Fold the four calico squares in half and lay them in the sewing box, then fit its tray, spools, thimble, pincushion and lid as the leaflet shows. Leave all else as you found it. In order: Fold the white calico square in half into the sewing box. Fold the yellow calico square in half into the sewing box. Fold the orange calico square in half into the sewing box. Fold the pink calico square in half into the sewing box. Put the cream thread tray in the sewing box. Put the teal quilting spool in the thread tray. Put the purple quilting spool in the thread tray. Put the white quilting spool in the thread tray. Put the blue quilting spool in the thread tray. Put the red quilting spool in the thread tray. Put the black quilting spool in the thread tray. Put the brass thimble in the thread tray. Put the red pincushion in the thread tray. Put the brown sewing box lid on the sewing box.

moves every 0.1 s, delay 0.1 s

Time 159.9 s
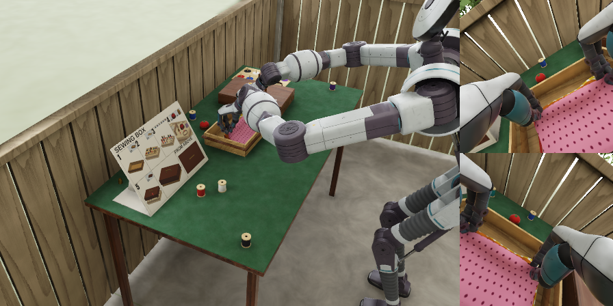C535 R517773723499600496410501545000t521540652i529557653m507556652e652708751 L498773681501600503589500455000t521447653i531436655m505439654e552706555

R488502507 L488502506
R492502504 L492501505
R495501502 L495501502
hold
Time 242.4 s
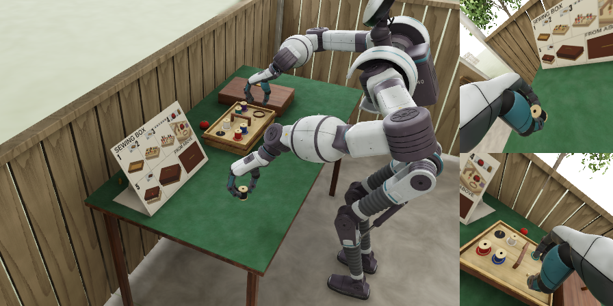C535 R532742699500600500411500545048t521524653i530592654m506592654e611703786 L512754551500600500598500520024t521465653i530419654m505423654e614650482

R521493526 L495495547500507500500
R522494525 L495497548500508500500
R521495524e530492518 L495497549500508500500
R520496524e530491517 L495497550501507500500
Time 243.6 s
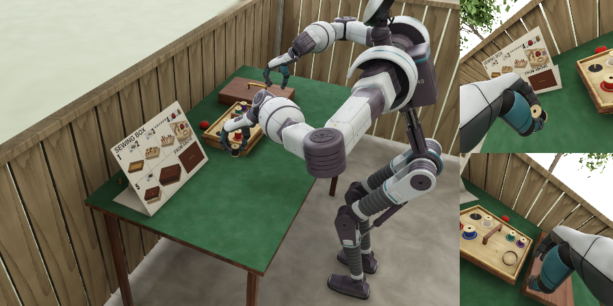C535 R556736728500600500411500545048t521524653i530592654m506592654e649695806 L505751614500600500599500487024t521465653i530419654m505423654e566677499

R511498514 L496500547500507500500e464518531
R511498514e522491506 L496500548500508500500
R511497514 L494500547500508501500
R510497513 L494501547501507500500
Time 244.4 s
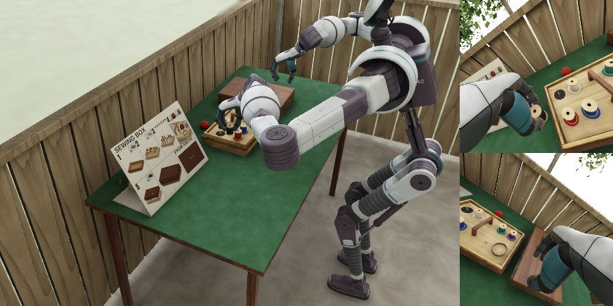C535 R565734739500600500411500545048t521524653i530592654m506592654e668690811 L499751654500600500594500466024t521465653i530419654m505423654e538693527

R508498509 L483504544500507500500
R508498509 L480507542501507501500
R505499507 L483512532501505500500
R503499505 L488515519501503500500
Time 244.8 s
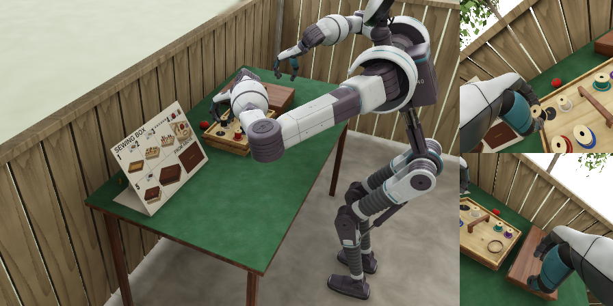C535 R568733744500600501411500545048t521524653i530592654m506592654e675689811 L492754673500600499590500456024t521465653i530419654m505423654e528697544

L494515508
R501500500 L498513502
L499507500
L500503500
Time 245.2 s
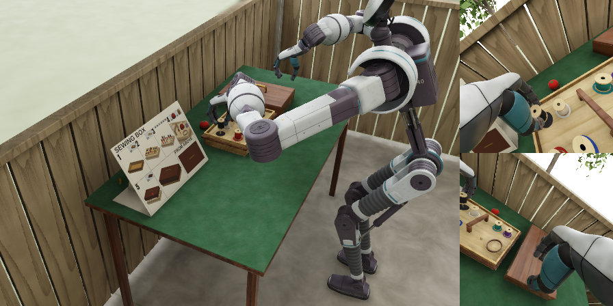C535 R569733744500600500411500545048t521524653i530592654m506592654e677688812 L489760676500600500589500455024t521465653i530419654m505423654e527701549

hold
hold
hold
L500500499
L499501498
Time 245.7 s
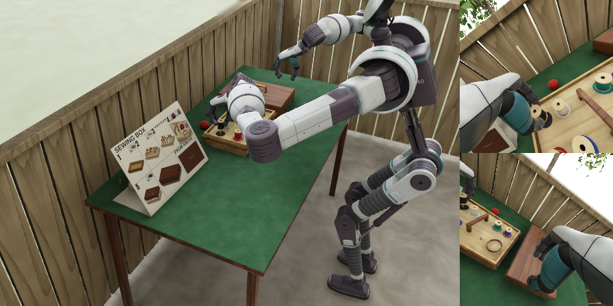C535 R569733744500600500411500545048t521524653i530592654m506592654e677688812 L489760676500600500589500455024t521465653i530419654m505423654e527701549

L499503499501500500500t500489498i500509498
L500504500
L500504500
L500504500
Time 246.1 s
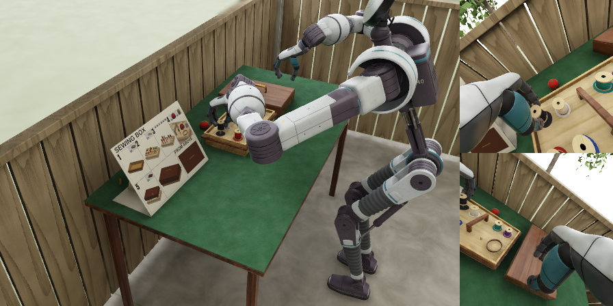C535 R569733744500600500411500545048t521524653i530592654m506592654e677688812 L489761676500600501589500455024t520465653i530419655m505423654e527702548

L500504500
L500504500e499498501
L500504500
L500504500
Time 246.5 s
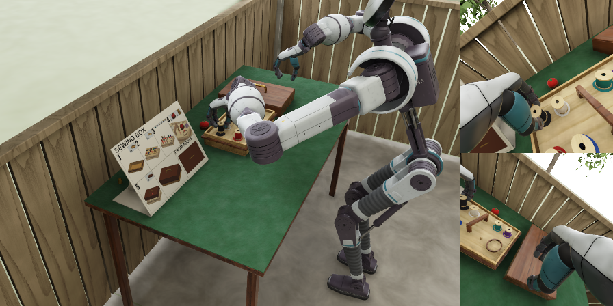C535 R569733744500600500411500545048t521524653i530592654m506592654e677688812 L489763676500600501589500455024t520465653i530419655m505423654e527702548

L500504500
L500504500
L500504500
L500504500
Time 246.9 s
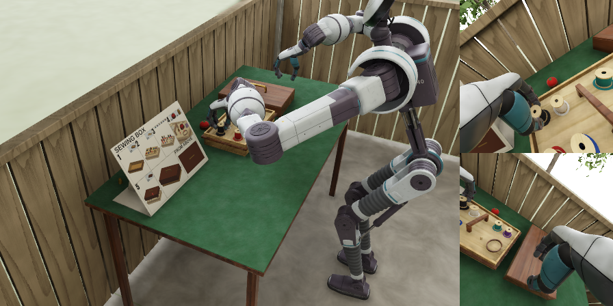C535 R569733744500600500411500545048t521524653i530592654m506592654e677688812 L489765676500600501589500455024t520465653i530419655m505423654e527702548

L500504500
L500504500
L500504500
L500504500
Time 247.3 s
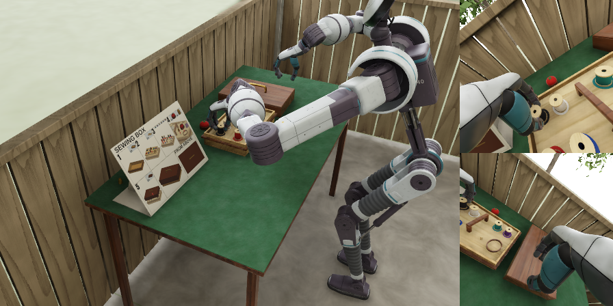C535 R569733744500600500411500545048t521524653i530592654m506592654e677688812 L489766676500600501589500455024t520465653i530419655m505423654e528703548

Lt502489497
hold
hold
Lt501494499i500504499m500502500
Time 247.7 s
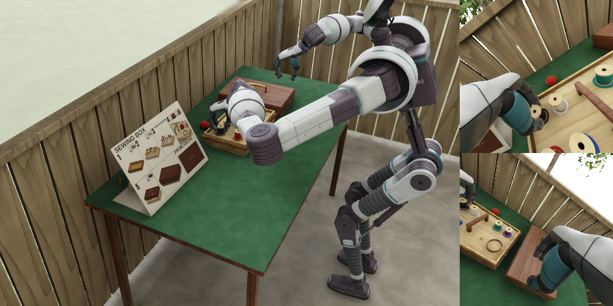C535 R569733744500600500411500545048t521524653i530592654m506592654e677688812 L489767676500600501589500455024t520465653i530419655m505423654e528704548

L500501500t499500500i500501500m500500501
Lt500501500i500499500m500499500
hold
Lt500501500i500499500m500499499
Lt500501500i500499500m500498500
Lt500505500i500495500m500494500
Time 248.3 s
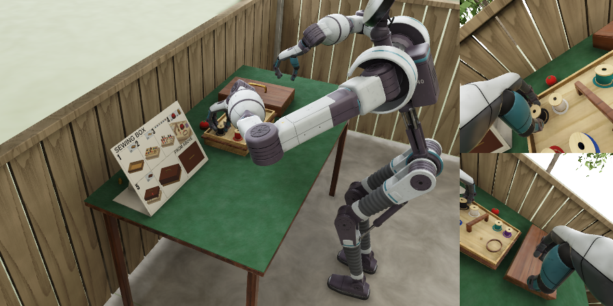C535 R569733744500600500411500545048t521524653i530592654m506592654e677688812 L489767676500600501589500455028t520467653i530417655m505421654e528704548

Lt501507500i500492500m500490500
Lt501507500i500492500m500490500
Li500496500
hold
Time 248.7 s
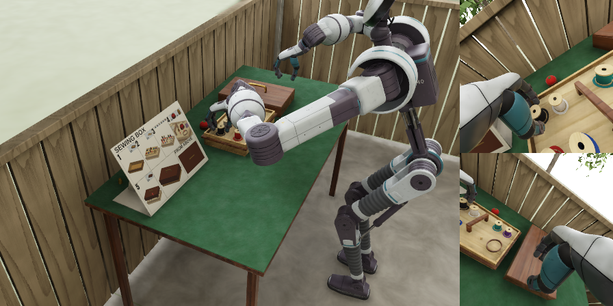C535 R569733744500600500411500545048t521524653i530592654m506592654e677688812 L489767676500600501589500455044t521474653i530409655m505410654e528704548

hold
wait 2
L500494500
L500486500
L500477500499499500500
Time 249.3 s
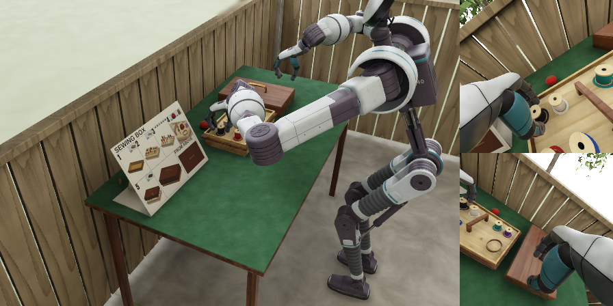C535 R569733744500600500411500545048t521524653i530592654m506592654e677688812 L489766676500600501589500455046t521475653i530409655m505409655e528703548

L501471500499501500500
L505468498499507500500e498481495
L508470495499512500500
L510474492500515500500
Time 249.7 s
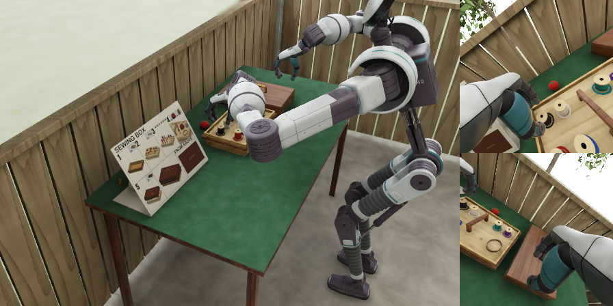C535 R569733745500600500411500545048t521524653i530592654m506592654e677688812 L490755676500600500587500451046t521475653i530409655m505409655e527698547

L512482491500516500500
L511487491500516499500
L511490493500516499500
L510492493501516499500
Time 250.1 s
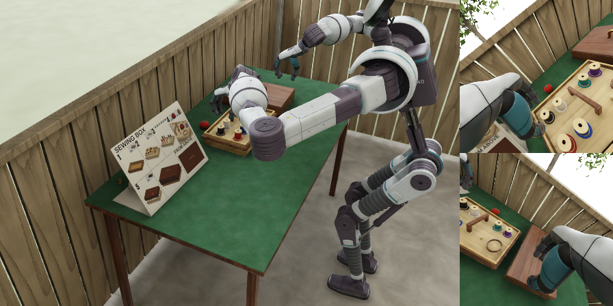C535 R569733744500600500411500545048t521524653i530592654m506592654e677688812 L495746672499600499574500433046t521475653i530409655m505409655e529693540

L511494493501516499500
L511494492500516500500
L510495492500516500500e506490488
L510496493500516499500
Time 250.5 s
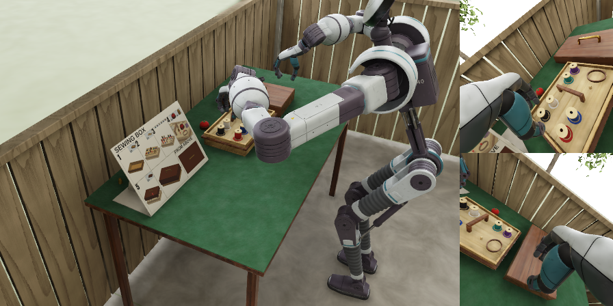C535 R569733744500600500411500545048t521524653i530592654m506592654e677688812 L500743669499600500555500417046t521475653i530409655m505409655e533690534

L511496493500516499500
L511497493500516499500
L510498493500516499500
L509499493500514499500
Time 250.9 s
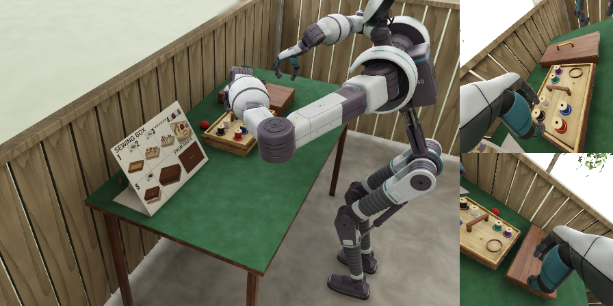C535 R569733744500600500411500545048t521524653i530592654m506592654e677688812 L504741666499600500534500406046t521475653i530409655m505409655e535687529

L507499495500511499500
L505500497500508499500
L503500498500505499500
hold
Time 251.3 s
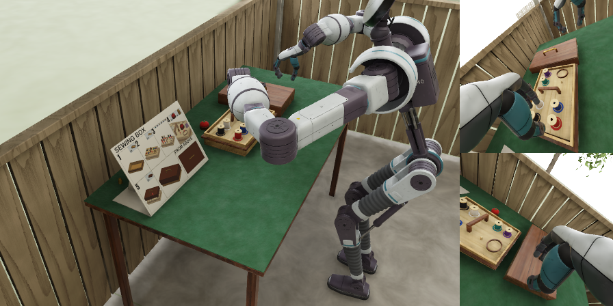C535 R569733744500600500411500545048t521524653i530592654m506592654e677688812 L508741664499600500517500401046t521475653i530409655m505409655e536687528

hold
hold
hold
B500501500
B500503500
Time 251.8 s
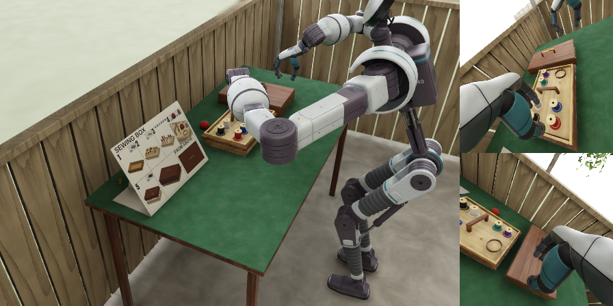C535 R569733744500600500411500545048t521524653i530592654m506592654e677688812 L508741663500600500515500401046t521475653i530409655m505409655e536687527

B500504500
B500506500
B500507500
B500509500
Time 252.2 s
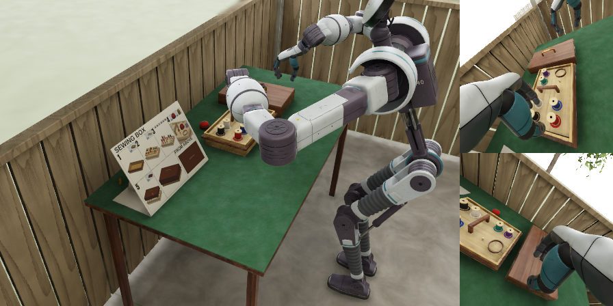C535 R568733743500600500411500545048t521524653i530592654m506592654e676688810 L507741662500600500515500401046t521475653i530409655m505409655e536687526

B500510500
B500511500
B499512500
B499514500
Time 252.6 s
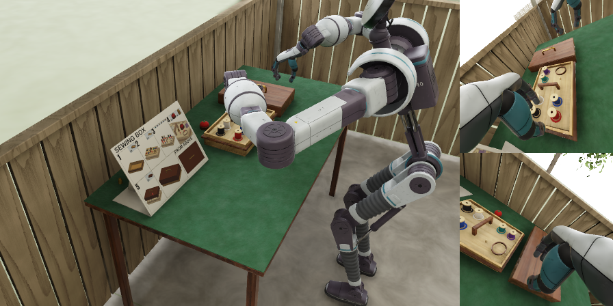C535 R566733739500600500411500545048t521524653i530592654m506592654e674688806 L505741658500600500515500401046t521475653i530409655m505409655e534687522

B500515500
B500517500
B500518501
B500519501
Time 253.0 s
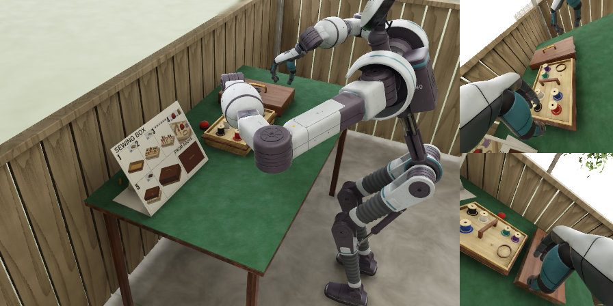C535 R563733732500600500411500545048t521524653i530592654m506592654e672688800 L502741651500600500515500401046t521475653i530409655m505409655e531687516

B499520500
B499522500
B500523500
B500524500
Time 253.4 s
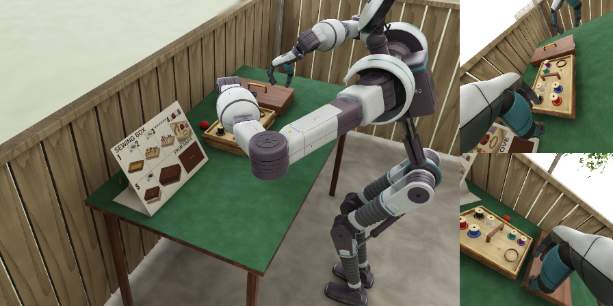C535 R559733724500600500411500545048t521524653i530592654m506592654e668688792 L498741643500600500515500401046t521475653i530409655m505409655e527687508

B499525500
R500500500 L500501500 B499526500
B500527500
B500529501
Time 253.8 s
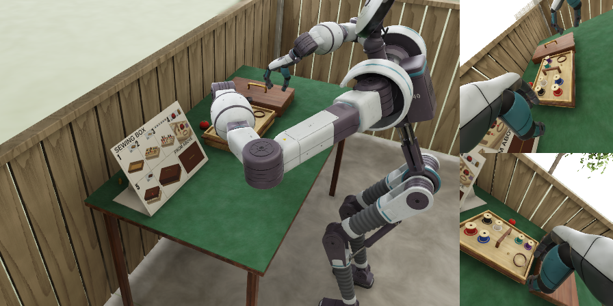C535 R554733714500600500411500545048t521524653i530592654m506592654e663688783 L494741633500600500515500401046t521475653i530409655m505409655e523687498

B499530501
B499530500
B499531500
B500532500
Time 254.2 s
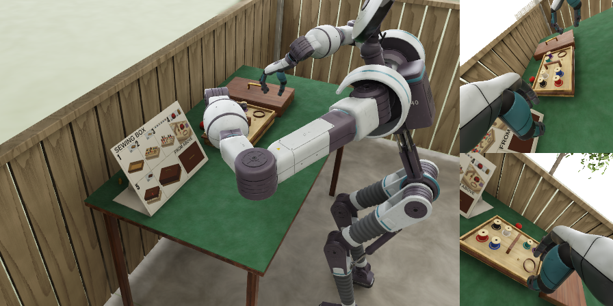C535 R548733702500600500411500545048t521524653i530592654m506592654e657688771 L488741621500600500515500401046t521475653i530409655m505409655e517687487

B500533500
B499534500
B499535501
B499536501
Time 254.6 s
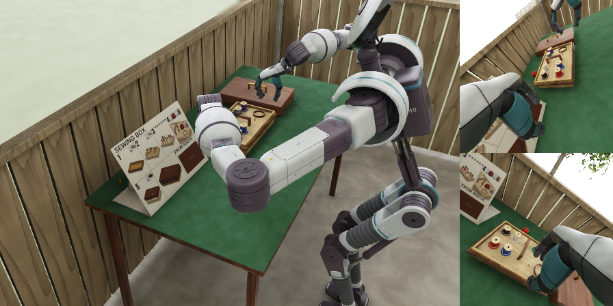C535 R542733689500600500411500545048t521524653i530592654m506592654e651688758 L481741608500600500515500401046t521475653i530409655m505409655e511687474

B499537500
B499537500
B500537500
B500538501
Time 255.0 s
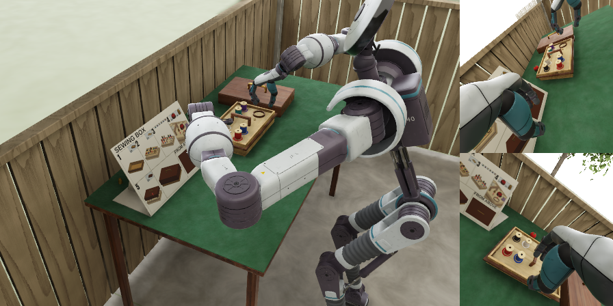C535 R535733674500600500411500545048t521524653i530592654m506592654e644688744 L475741593500600500515500401046t521475653i530409655m505409655e504687459

B499539500
B499539500
B499540500
B499540501
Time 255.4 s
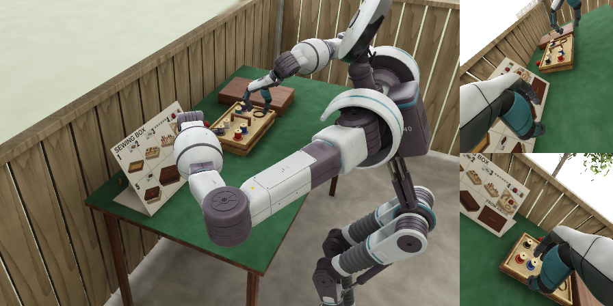C535 R528733659500600500411500545048t521524653i530592654m506592654e636688729 L467741578500600500515500401046t521475653i530409655m505409655e497687444

B499540501
B499540501
B500541500
B500541500
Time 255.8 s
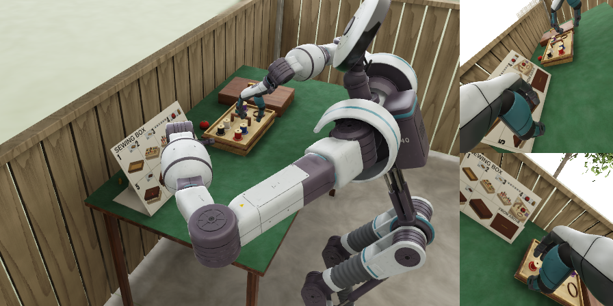C535 R520733643500600500411500545048t521524653i530592654m506592654e629688713 L460741561500600500516500401046t521475653i530409655m505409655e490687428

B499542500
B499542500
B499541500
B499541501
